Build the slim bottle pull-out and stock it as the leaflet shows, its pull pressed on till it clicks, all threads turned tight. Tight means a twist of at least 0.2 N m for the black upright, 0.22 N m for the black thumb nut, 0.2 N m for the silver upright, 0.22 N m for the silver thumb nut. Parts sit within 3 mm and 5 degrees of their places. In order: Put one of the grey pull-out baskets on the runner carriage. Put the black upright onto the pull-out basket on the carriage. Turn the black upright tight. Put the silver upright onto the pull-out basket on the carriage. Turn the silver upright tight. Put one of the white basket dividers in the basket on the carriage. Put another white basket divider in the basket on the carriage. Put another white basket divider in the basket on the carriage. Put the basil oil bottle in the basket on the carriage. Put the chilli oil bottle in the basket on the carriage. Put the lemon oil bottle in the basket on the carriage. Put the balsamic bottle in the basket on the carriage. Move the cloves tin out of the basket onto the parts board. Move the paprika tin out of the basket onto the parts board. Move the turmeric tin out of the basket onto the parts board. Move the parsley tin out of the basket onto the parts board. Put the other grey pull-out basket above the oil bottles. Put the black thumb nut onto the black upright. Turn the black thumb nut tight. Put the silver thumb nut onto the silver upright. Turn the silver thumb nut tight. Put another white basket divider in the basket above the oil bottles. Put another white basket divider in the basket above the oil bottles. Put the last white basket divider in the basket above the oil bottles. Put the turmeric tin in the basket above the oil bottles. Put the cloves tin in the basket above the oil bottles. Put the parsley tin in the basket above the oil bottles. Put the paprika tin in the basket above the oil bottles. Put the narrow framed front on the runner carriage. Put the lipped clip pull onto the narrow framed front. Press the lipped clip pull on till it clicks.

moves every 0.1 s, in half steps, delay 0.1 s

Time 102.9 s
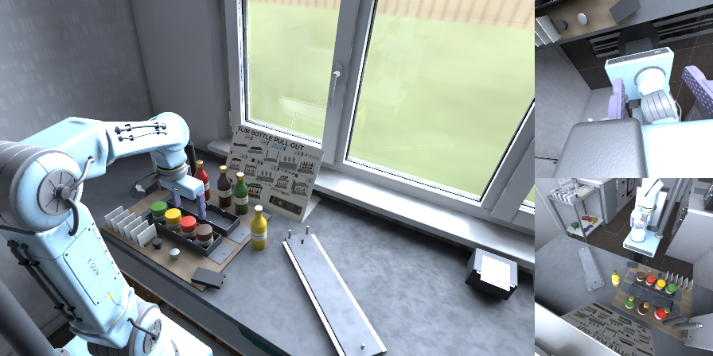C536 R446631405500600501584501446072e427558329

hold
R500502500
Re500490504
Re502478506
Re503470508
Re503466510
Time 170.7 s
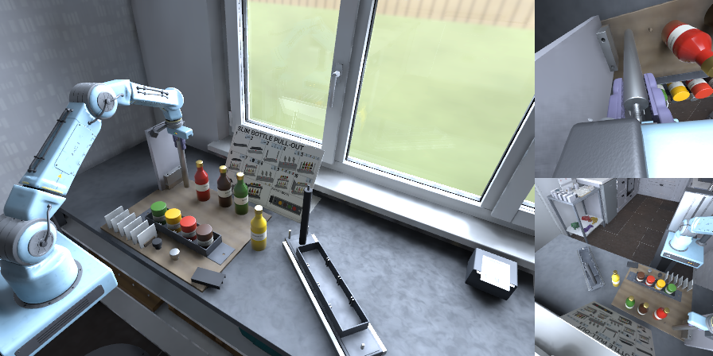C536 R410667540500600501584501446025e377590470

R500498502
R500482502
R500462500
R501436492500498500500
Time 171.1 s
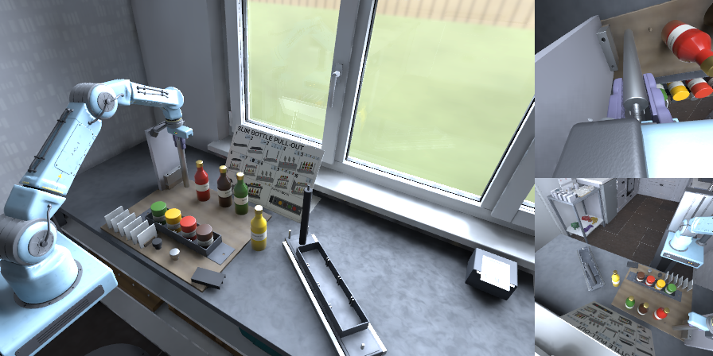C536 R410667541500600500584500446025e376589470

R502420478500494500500
R509434441502482500500
R516456401502470500500
R522474381500464500500
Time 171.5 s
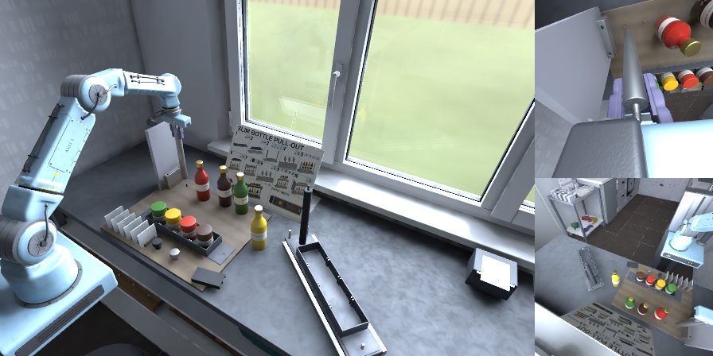C536 R411652534500600501588501452025e376580463

R526484380498462500500
R532488380498462500500
R538486383500464500500
R544486383500464500500
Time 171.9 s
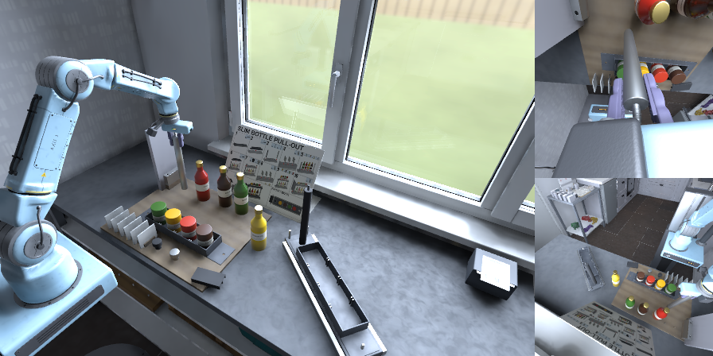C536 R417648508500600501598501478025e377564444

R547488385498462500500
R553488390498462500500
R561488393500462500500
R567490395500462500500
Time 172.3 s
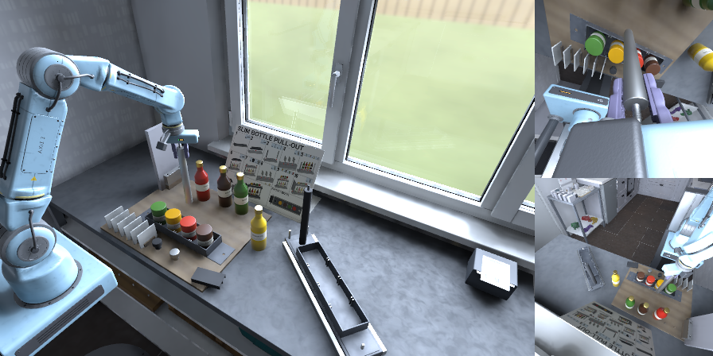C536 R427645483500600500600500507025e380556428

R570494397500462500500
R578498402500462500500
R584500406500464500500
R587502413500464498500
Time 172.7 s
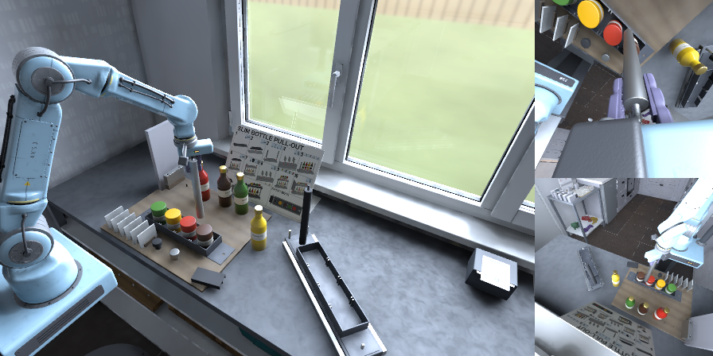C536 R443644460499600500594500535025e386554417

R589502417500462498500
R595504419500462500500
R596510425500464500500
R594510433500464500500
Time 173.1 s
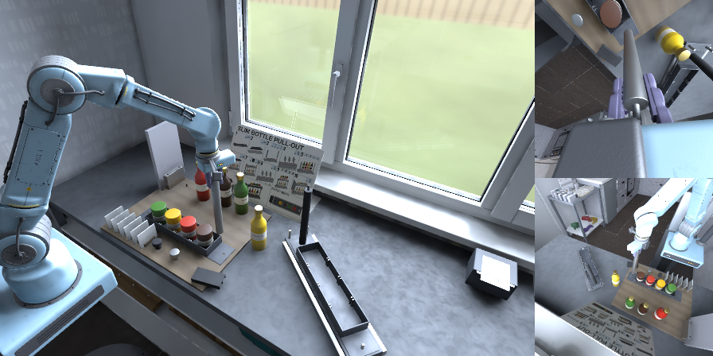C536 R463645441500600500580500560025e397557410

R585508443500468498500e557534485
R568508457500476498500e545528490
R544506473500484500500
R523500488500492500500
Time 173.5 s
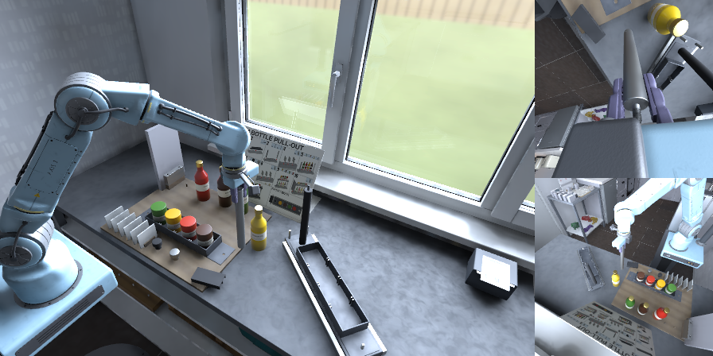C536 R482647428500600500564500577025e409564406

hold
hold
hold
B500499500
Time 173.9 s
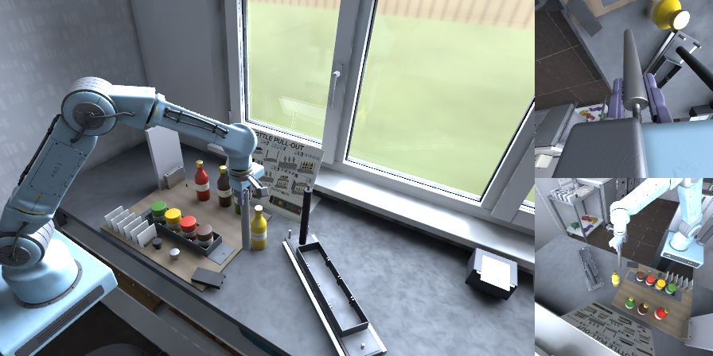C536 R485647427500600500561500579025e411566406

B500493500
B500483500
B500470500
B500459500
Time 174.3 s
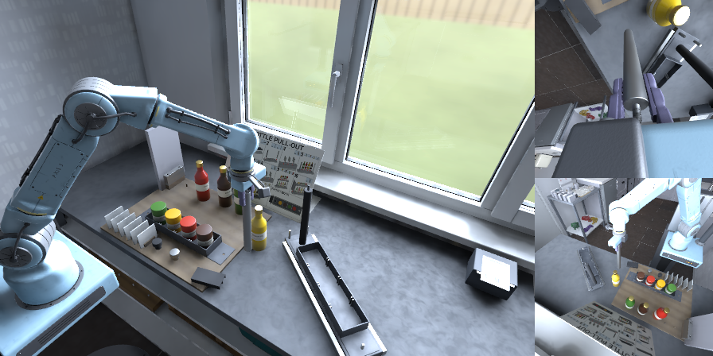C536 R487647425500600500561500579025e414566404

B500451500
B500445500
B500440500
B500439500
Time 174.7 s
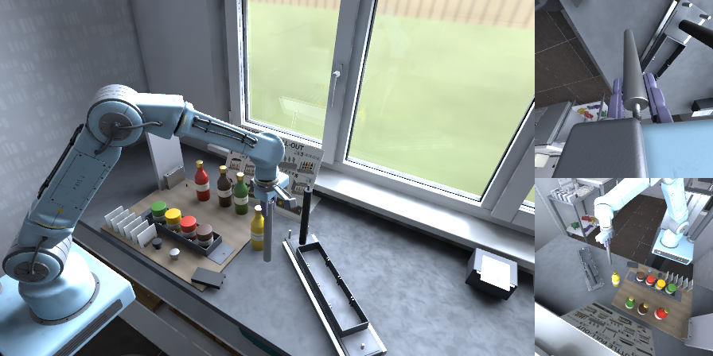C536 R505647414500600500561500579025e431566393

B501440500
B501444500
R500500500 B500451500
B500459500
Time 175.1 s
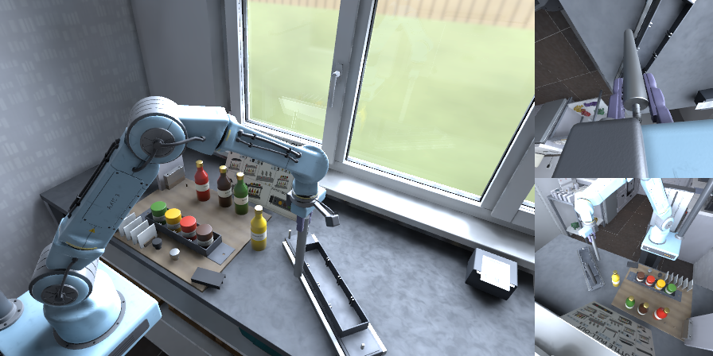C536 R528648399500600500561500579025e454566379

B500469500
B500481500
B500492500
hold
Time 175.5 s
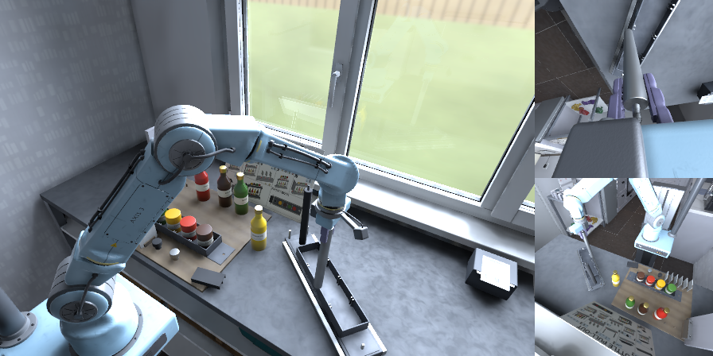C536 R539648391500600500561500579025e466566371

hold
hold
hold
hold
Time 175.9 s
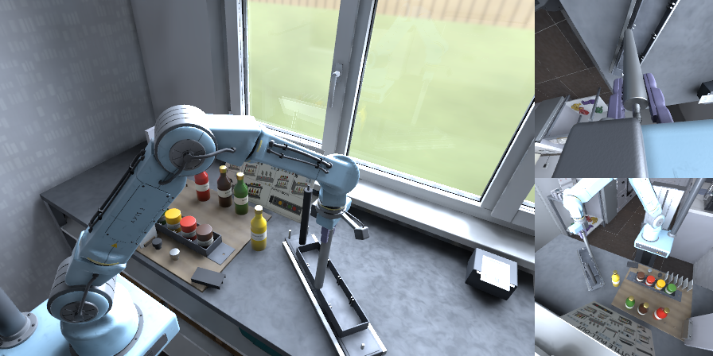C536 R539647391500600500561500579025e466566371

R512498481
R527498458
R546496431
R555496416
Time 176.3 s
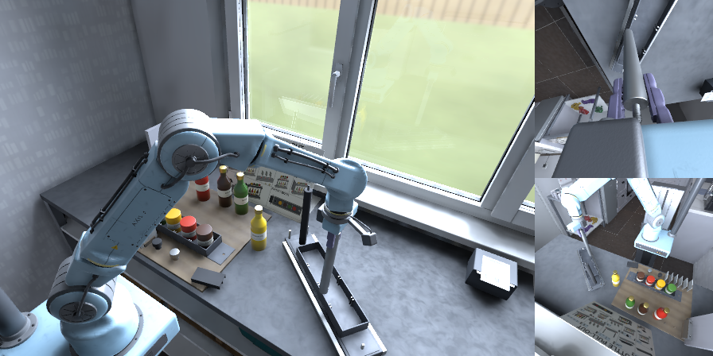C536 R542647387500600500562500579025e468567369

R564496403
R568498397
R564510403
R555524416
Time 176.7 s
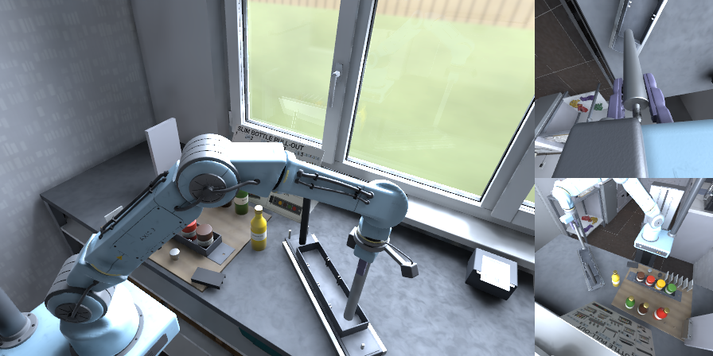C536 R558647363500600500561500579025e477574360

R534536447
R516538475
R505522492
hold
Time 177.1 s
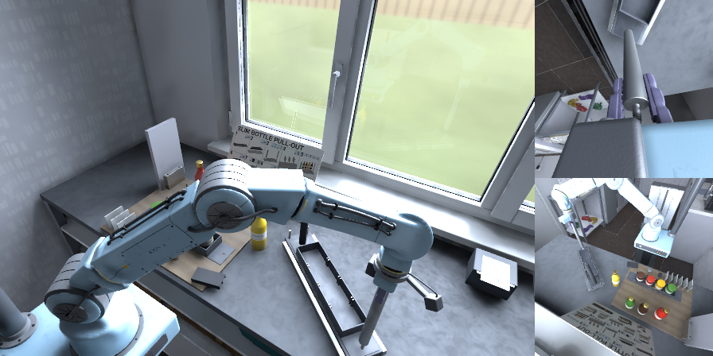C536 R564654353500600500561500579025e485582353

hold
hold
R500500502
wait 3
R500506500
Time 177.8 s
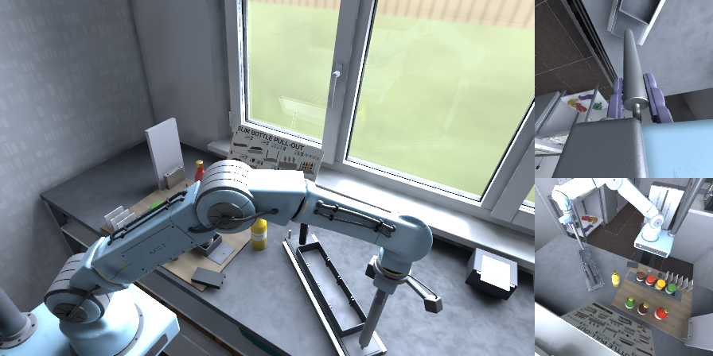C536 R564655353500600500561500579025e485582353

R502512500
R502516500
R500516500
R500516500
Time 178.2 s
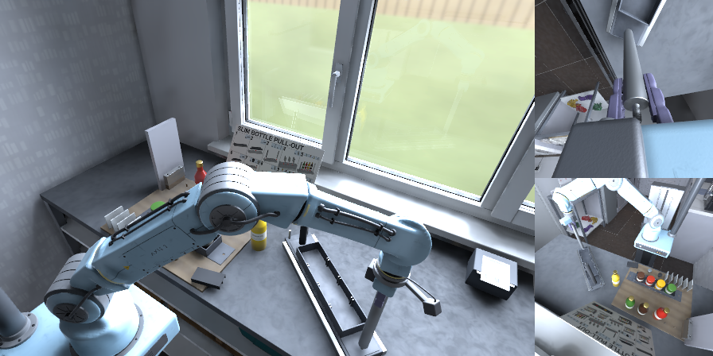C536 R565658353500600500561500579025e486583353

R500516500
R500510500
R500504500
hold
